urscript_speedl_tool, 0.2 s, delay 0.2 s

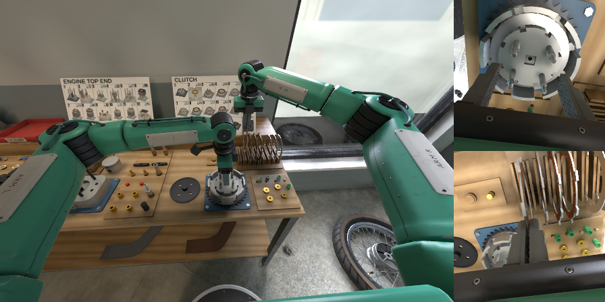R 83 344 567, 0 100 0, 100 0 5, 2. L -5 442 379, 4 100 2, -6 -1 100, 72. Base. Camera 547, 0 65 76, 100 0 0

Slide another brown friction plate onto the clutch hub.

speedl(in_tool([-0.073, 0.013, -0.123, 0.35, -0.02, 0.00]), a=5) # right
rq_move(255) # right
speedl(in_tool([0.027, -0.010, -0.113, -0.02, -0.52, 0.00]), a=5) # left
rq_move(87) # left
set_base([0.000, 0.000, 0.00])
